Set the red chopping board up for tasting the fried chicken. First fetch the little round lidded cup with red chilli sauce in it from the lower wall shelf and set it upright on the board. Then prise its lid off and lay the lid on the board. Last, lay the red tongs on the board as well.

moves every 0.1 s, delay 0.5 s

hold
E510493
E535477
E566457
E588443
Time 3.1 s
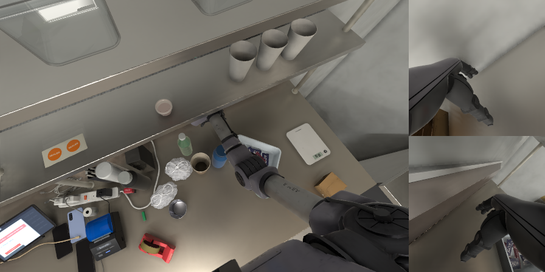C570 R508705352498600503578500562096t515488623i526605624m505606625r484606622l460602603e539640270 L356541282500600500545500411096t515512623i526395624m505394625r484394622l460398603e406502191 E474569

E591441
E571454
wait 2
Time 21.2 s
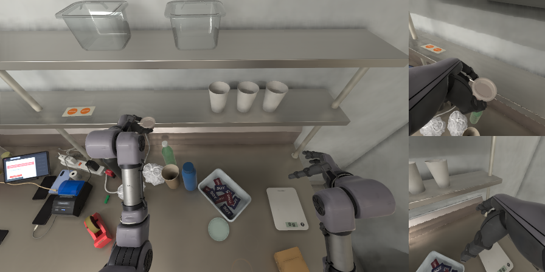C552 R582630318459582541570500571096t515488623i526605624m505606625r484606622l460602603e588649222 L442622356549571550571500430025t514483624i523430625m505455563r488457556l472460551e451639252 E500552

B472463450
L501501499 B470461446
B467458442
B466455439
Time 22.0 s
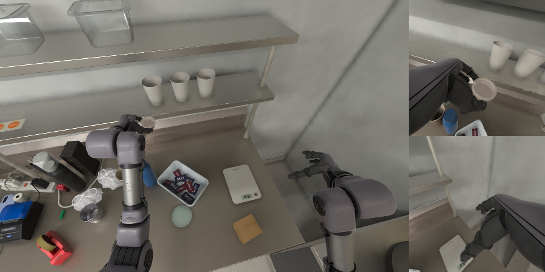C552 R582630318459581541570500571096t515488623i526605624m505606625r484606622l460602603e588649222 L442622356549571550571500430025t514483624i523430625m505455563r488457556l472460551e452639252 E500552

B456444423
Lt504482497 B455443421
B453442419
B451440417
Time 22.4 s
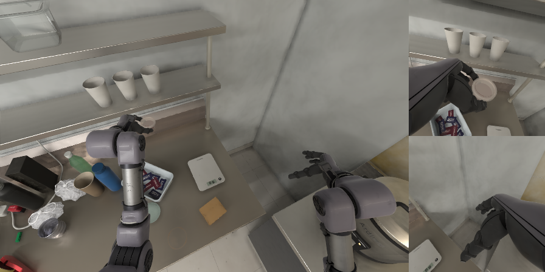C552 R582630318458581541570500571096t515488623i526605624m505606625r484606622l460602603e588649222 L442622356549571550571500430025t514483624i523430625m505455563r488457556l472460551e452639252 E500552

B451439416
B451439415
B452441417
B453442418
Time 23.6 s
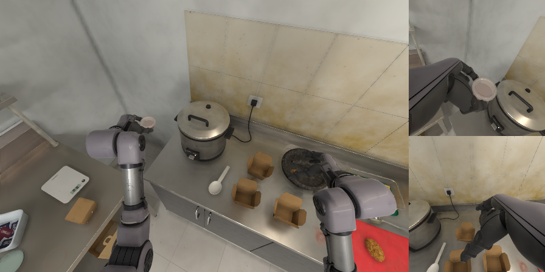C552 R583630318458581541570500571096t515488623i526605624m505606625r484606622l460602603e588648222 L442622356549571550571500430025t515483624i523430625m505455563r488457556l472460551e452639252 E500552

B466456440
B469459444
B471462448
B474466453
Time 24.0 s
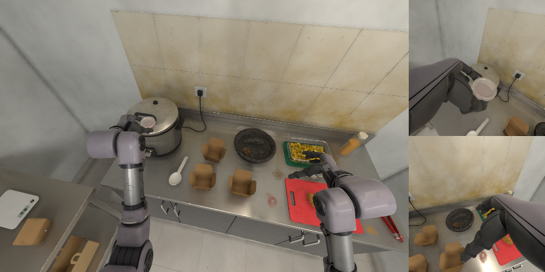C552 R582630318458581541570500571096t515488623i526605624m505606625r484606622l460602603e588648222 L442622356549571550571500430025t515483624i523430625m505455563r488457556l472460551e452639252 E500552

B477469458
B479472462
B483476469
B486481474
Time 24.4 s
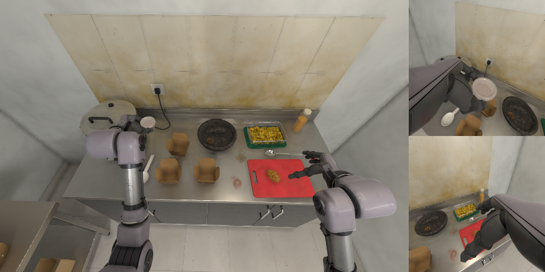C552 R582630318459581541570500571096t515488623i526605624m505606625r484606622l460602603e588648222 L442622356549571550571500430025t515483624i523430625m505455563r488457556l472460551e452639252 E500552

B489485479
B493489485
B496493491
hold
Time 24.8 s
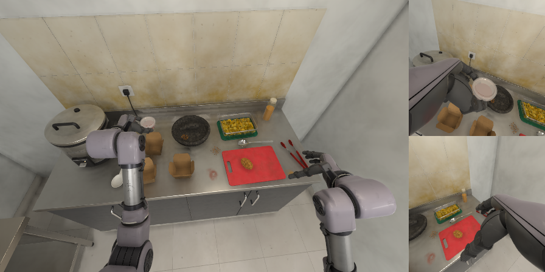C553 R582630318459581541570500571096t515488623i526605624m505606625r484606622l460602603e588648222 L442622356549571550571500430025t515483624i523430625m505455563r488457556l472460551e452639252 E500552

hold
hold
hold
hold
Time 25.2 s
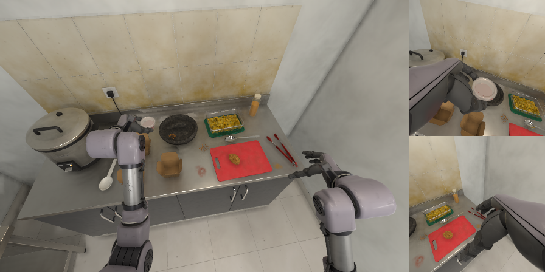C552 R582630318459582541570500571096t515488623i526605624m505606625r484606622l460602603e588649222 L442622356549571550571500430025t515483624i523430625m505455563r488457556l472460551e451639252 E500552

hold
hold
B502495501
B505486503
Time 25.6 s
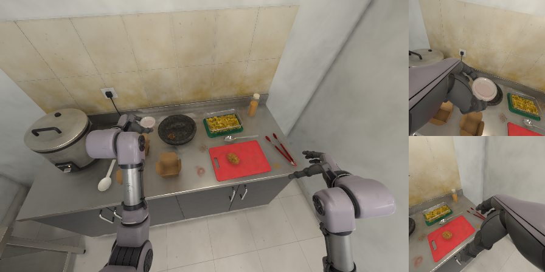C552 R582630318459582540570500571096t515488623i526605624m505606625r484606622l460602603e588649222 L442622356549571550571500430025t515483624i523430625m505455563r488457556l472460551e451639252 E500552

B508477506
B511468508
B513460510
B516452512
B518447513
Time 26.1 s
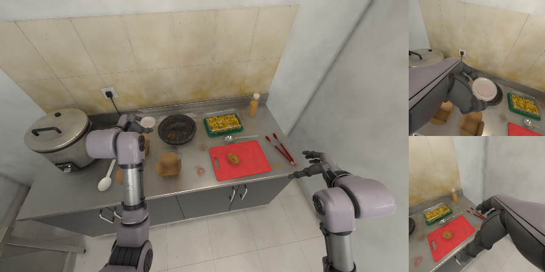C553 R582630318459582541570500571096t515488623i526605624m505606625r484606622l460602603e588649222 L442622356549571550571500430025t515483624i523430625m505455563r488457556l472460551e452639252 E500552

B521441514
B522438515
B523434517
B524432517
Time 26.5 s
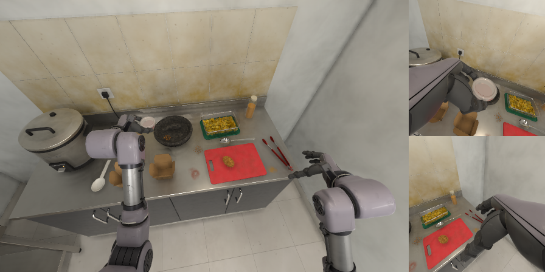C553 R582630318459582541570500571096t515488623i526605624m505606625r484606622l460602603e588649222 L442622356549571550571500430025t515483624i523430625m505455563r488457556l472460551e451639252 E500552

B523433516
B523434516
B522436516
B521440515
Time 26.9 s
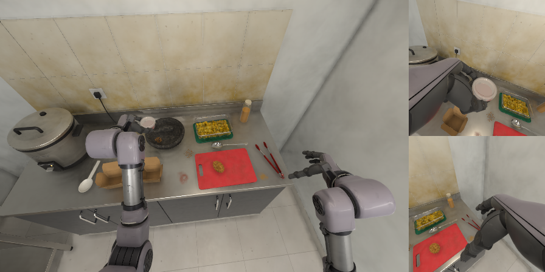C552 R582630318459582541570500571096t515488623i526605624m505606625r484606622l460602603e588649222 L442622356549571550571500430025t515483624i523430625m505455563r488457556l472460551e451639252 E500552

B519447514
B516453512
B514459510
B511467508
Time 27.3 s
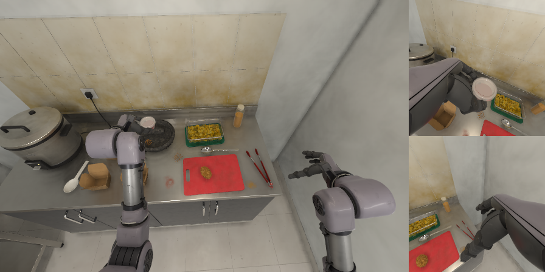C552 R582630318459582541570500571096t515488623i526605624m505606625r484606622l460602603e588649222 L442622356549571550571500430025t515483624i523430625m505455563r488457556l472460551e451639252 E500552

B509475506
B505485504
B502494502
hold
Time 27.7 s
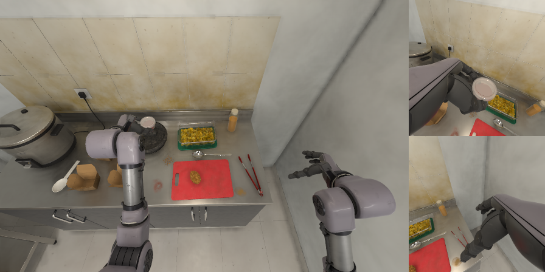C552 R583630319459582541570500571096t515488623i526605624m505606625r484606622l460602603e588649222 L442622356549571550571500430025t515483624i523430625m505455563r488457556l472460551e451639252 E500552

hold
hold
hold
hold
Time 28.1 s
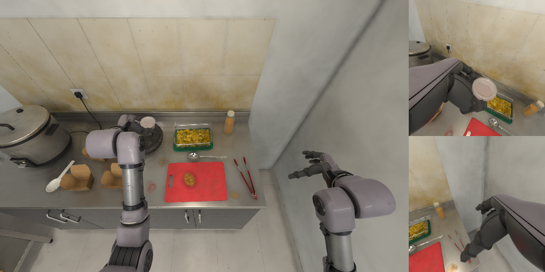C552 R582630318459582540570500571096t515488623i526605624m505606625r484606622l460602603e588649222 L442622356549571550571500430025t515483624i523430625m505455563r488457556l472460551e451639252 E500552

R500502500 L500502500
R500507500e500507500 L500507500e500507500
R500512500e500513501 L500512500e500512501
R500516500e500517501 L500516500e500517501
R500519500e500519500 L500519500e500519500
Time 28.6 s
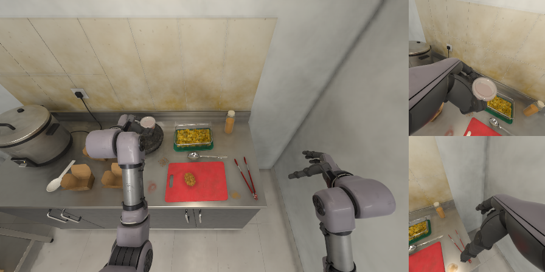C552 R582630318459582540570500571096t515488623i526605624m505606625r484606622l460602603e588649222 L442622356549571550571500430025t515483624i523430625m505455563r488457556l472460551e451639252 E500552

R500524500e500522498 L500524500e500523498
R500526500e499523497 L500526500e500524498
R500525500e499523497 L500525500e500523498
R500522500e500522499 L500523500e500522499
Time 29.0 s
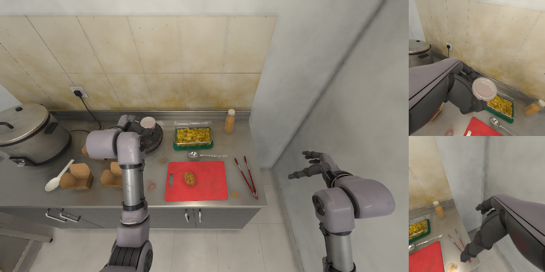C552 R582630318459582541570500571096t515488623i526605624m505606625r484606622l460602603e588649222 L442622356549571550571500430025t515483624i523430625m505455563r488457556l472460551e451639252 E500552

R500520500e500521500 L500521500e500521500
R500521500e500521500 L500521500e500521500
R500521500e500521501 L500520500e500521500
R500521500e500521501 L500521500e500521500
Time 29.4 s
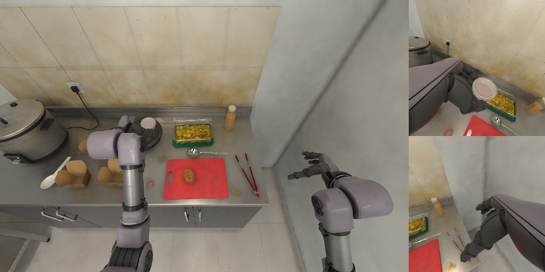C552 R582632318459582540570500571096t515488623i526605624m505606625r484606622l460602603e588649221 L442623356549571550571500430025t515483624i523430625m505455563r488457556l472460551e451640251 E500552

R500520500e500521501 L500520500e500521500
R500521500e500522500 L500522500e500522500
R500523500e500522500 L500523500e500522500
R500521500e500521500 L500521500e500521500
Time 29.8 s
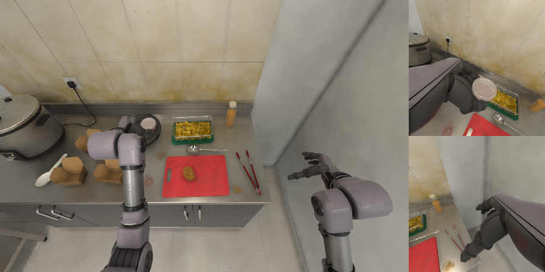C552 R582632318459582540570500571096t515488623i526605624m505606625r484606622l460602603e588649221 L442623356549571550571500430025t515483624i523430625m505455563r488457556l472460551e451640251 E500552

R500521500e500521500 L500521500e500521500
R500521500e500522501 L500520500e500522500
R500521500e500522501 L500521500t502482497e500522500
R500520500e500521501 L500520500e500521500
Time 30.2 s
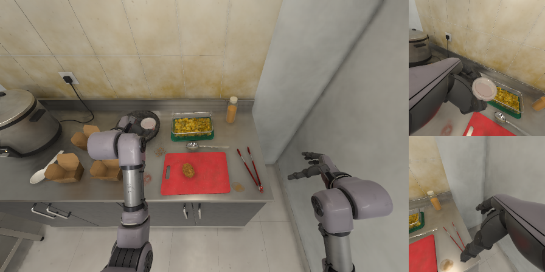C552 R582632318459582540570500571096t515488623i526605624m505606625r484606622l460602603e588649221 L442624356549571550571500430025t515483624i523430625m505455563r488457556l472460551e451640251 E500552

R500521500e500521500 L500521500e500521500
R500522500e500521500 L500522500e500521500
R500523500e499522500 L500523500e500522499
R500521500e500521500 L500521500e500521500
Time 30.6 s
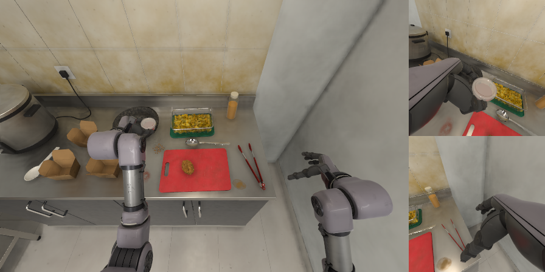C552 R582632318459582540570500571096t515488623i526605624m505606625r484606622l460602603e588649221 L442623356549571550571500430025t515483624i523430625m505455563r488457556l472460551e451640251 E500552

R500521500e500521500 L500521500e500521500
R500520500e500521501 L500520500e500521501
R500519500e500520501 L500519500e500520501
R500518500e501520502 L500517500e500520502
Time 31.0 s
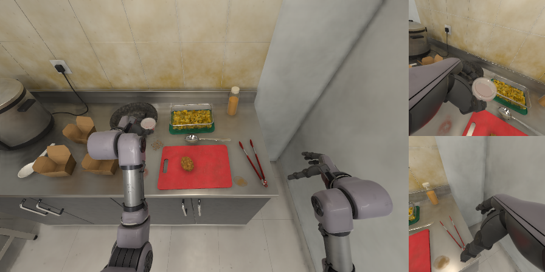C552 R582632318459582540570500571096t515488623i526605624m505606625r484606622l460602603e588649221 L442624356549571550571500430025t514483624i523430625m505455563r488457556l472460551e451640251 E500552

R500514500e501518504 L500514500e500518503
R500509500e501512503 L500509500e500512502
L500504500
hold
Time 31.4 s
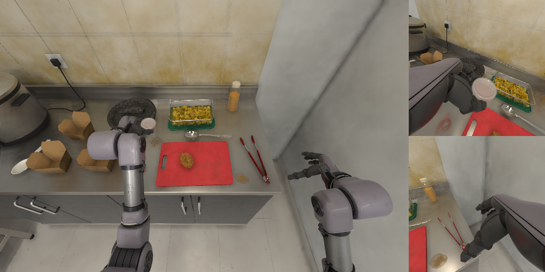C552 R582632318459582541570500571096t515488623i526605624m505606625r484606622l460602603e588649221 L442623356549571550571500430025t514483624i523430625m505455563r488457556l472460551e451640251 E500552

hold
hold
hold
hold
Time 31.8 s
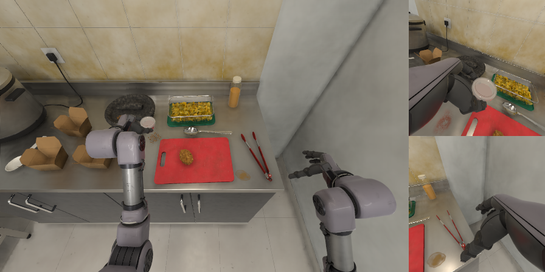C552 R582630318459582541570500571096t515488623i526605624m505606625r484606622l460602603e588648222 L442621356549571550571500430025t514483624i523430625m505455563r488457556l472460551e451639252 E500552

Rm500496500
Rm500476497r501484501l501495502
Rm500450480r504456492l506472506
Ri500499500m500446456r505439465l512444490 Lt504482497
Rm500467457r503454448l511444461
Rm500489475r501480459l506469454
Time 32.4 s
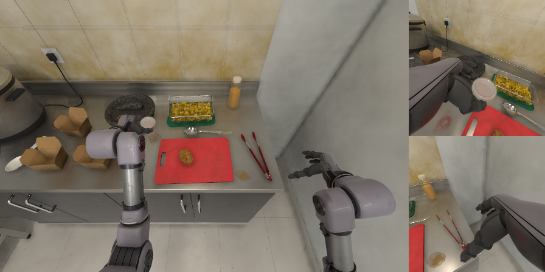C552 R582630318459582541570500571096t515488623i526605624m505606625r484606622l460602603e588649222 L442622356549571550571500430025t514483624i523430625m505455563r488457556l472460551e452639252 E500552

Rr500497481l501494471
Rm500499495r500501492l500501489
R500501501t500501500i500496501l500500496
R494503506500498500500t500504501i499491501l500500497 L508505502500503500500
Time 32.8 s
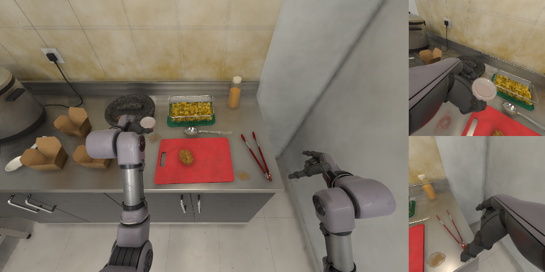C552 R582630318459582540570500571072t515488623i526604625m505546585r489542588l472544592e588649222 L442622356549571550571500430025t515483624i523430625m505455563r488457556l472460551e452639252 E500552

R486506513500495500500t500507501 L519512505500507500500
R479508519499493500500t500508501i500494500 L529518508500511500500
R475510522499492500500t500507500i500495500 L536522509500514500500
R472512524499491501500t500506500 L540524510500515500500
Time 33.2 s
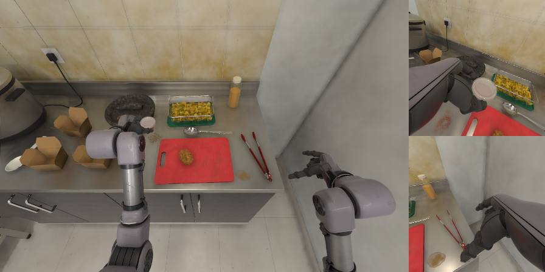C552 R582630318459582540570500571071t515488623i526603625m505544575r489540567l473538561e588649222 L442622356549571550571500430025t515483624i523430625m505455563r488457556l472460551e452639252 E500552

R470513526499490501500i500496500 L541525510500515500500
R469512527499490500500i500499500 L542525510500516499500
R469512528499490500500 L543526511500516499500
R469513528500490500500i500501500 L542525511500516500500
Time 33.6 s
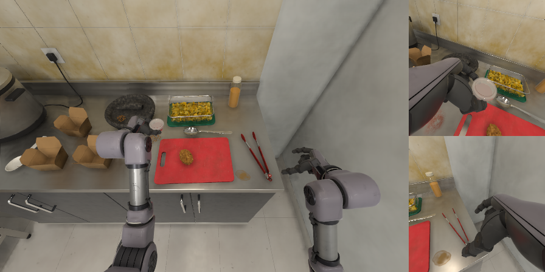C552 R574633325455582536563501577056t515497624i525593625m505544574r489540566l473538559e575650229 L453628359556571543560500420025t515483624i523430625m505455563r488457556l472460551e456639251 E500552

R470513527500490500500 L543525511500516500500
R469513527499490501500 L542524510500516499500
R469512527499490501500 L540524510501515499500
R470512527499490500500 L538523510501514500500
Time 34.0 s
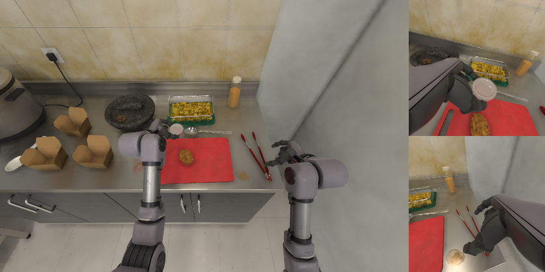C552 R561639336450582527551503586052t515501624i524591625m505544574r489540566l473538559e561649238 L472639363564571528541500409025t515483624i523430625m505455563r488457556l472460551e462637252 E500552

R469513528500490500500 L536522509500513500500
R470513528500491501500 L528522508500510500500
R470513527499491501500 L520526506500507500500
R471512525499491500500 L511527503500504500500
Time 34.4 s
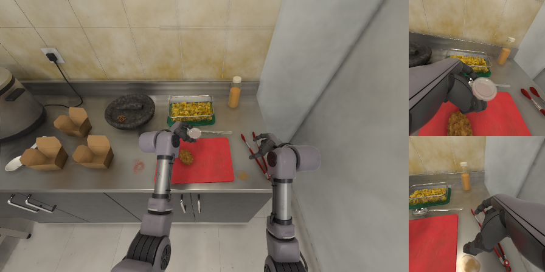C552 R549644346446582519539505592052t515501624i525591625m505544574r489540566l473538559e554646244 L488649366569571514521499402025t515483624i523430625m505455563r488457556l472460551e464634255 E500552

R472512525500491500500 L505526501500502500500
R475511523500492500500 L501522501
R479509519499493500500 L500518500
R487505513 L500511500
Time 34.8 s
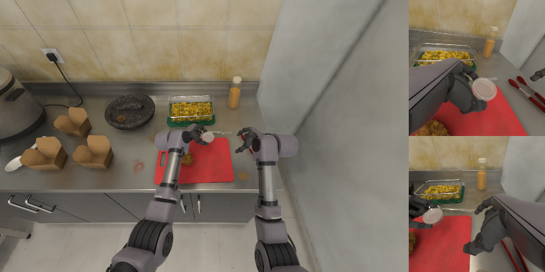C552 R534650359443582508523506597052t515501624i525591625m505544574r489540566l473538559e546637254 L502660369571571502503500400025t515483624i523430625m505455563r488457556l472460551e466625263 E500552

R495502505500499500500
L500501500
hold
hold
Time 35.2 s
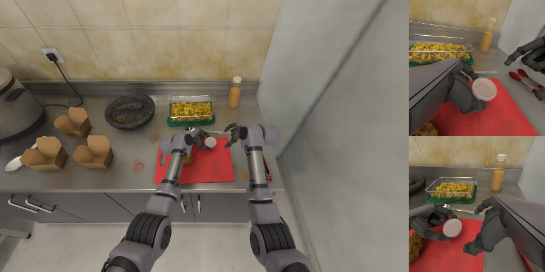C552 R523654368443582500511507599052t515501624i525591625m505544574r489540566l473538559e543628263 L504670370571571500501500400025t515483624i523430625m505455563r488457556l472460551e465623265 E500552

L500501500
L500504500
L500506500
L500505500
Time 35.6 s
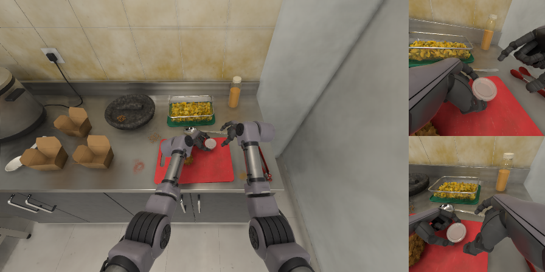C552 R522655369443582499510507599052t515501624i525591625m505544574r489540566l473538559e543626265 L504671370571571501501500400025t515483624i523430625m505455563r488457556l472460551e465622265 E500552

L500505500
L500505500
L499505500
L499505500
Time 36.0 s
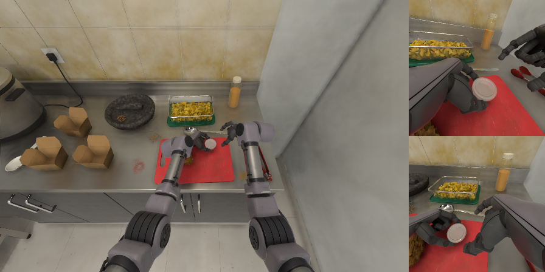C552 R522655369443582499510507599052t515501624i525591625m505544574r489540566l473538559e543626265 L504673370571571500501500400025t515483624i523430625m505455563r488457556l472460551e464622266 E500552

L500500500
hold
hold
hold
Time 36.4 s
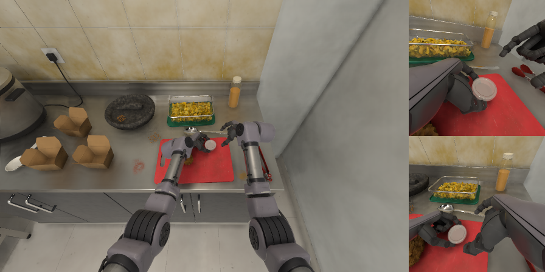C552 R522655369443582499510507599052t515501624i525591625m505544574r489540566l473538559e543626265 L504674370571571501501500400025t516483624i523430625m505455563r488457556l472460551e464621266 E500552

hold
hold
R493507500t500501500i500499500 Lt502484497i499515496
R485515500t500502500i500498500 Lt501490499i499509499
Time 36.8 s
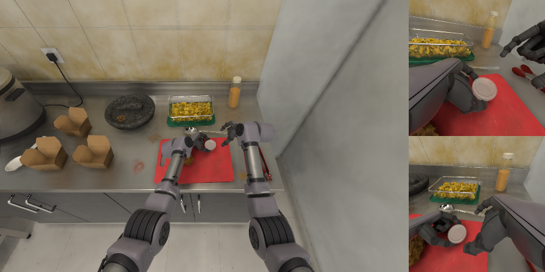C552 R522655369443582499510507599052t515501624i525591625m505544574r489540566l473538559e543626265 L504674370571571501501500400025t516483624i523430625m505455563r488457556l472460551e464621266 E500552

R480520499t500510501i499490501m500500499r500500499l500500499
R480521499t500502500i500498500m500499500r500499500l500499500 L499500500i499510498
R482521500m500500501l500500501
R485519500m500500501r500500501l500500501
R489515500t500499500
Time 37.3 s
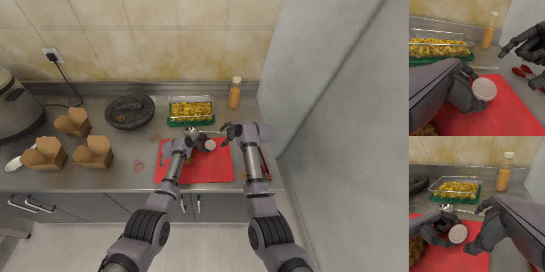C552 R519658369443582499510508599050t515502624i524590625m505544574r489540566l473538559e541626264 L504674370571571501501500400026t516483624i523430626m505455563r488457556l472460551e464621266 E500552

R491511500
R495506500
R498503500
hold
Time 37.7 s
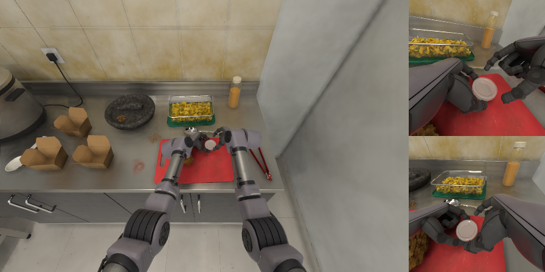C552 R511666369443582499510508599047t515504624i524588626m505543575r489540566l473537560e537626264 L504674370571571501501500400026t516484624i523430626m505455563r488457556l472460551e464621266 E500552

hold
Rt500501500i500498500
Rt500504500i500494500
hold
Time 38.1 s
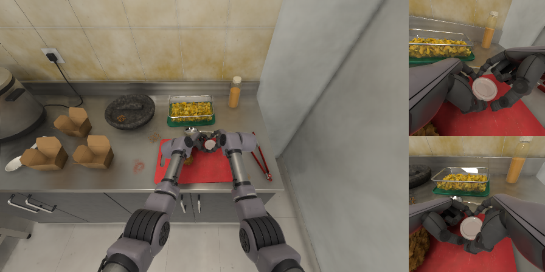C552 R509670369443582499510507599047t515504624i524588625m505543575r489540566l473538560e536625264 L504674370571571501501500400026t516484624i523430626m505455563r488457556l472460551e464621266 E500552

Rt500504500i500495500
Rt500503500i500495500
Rt500503500i500495500
Rt500503500i500495500
Ri500495500 Lt501488498i499511497
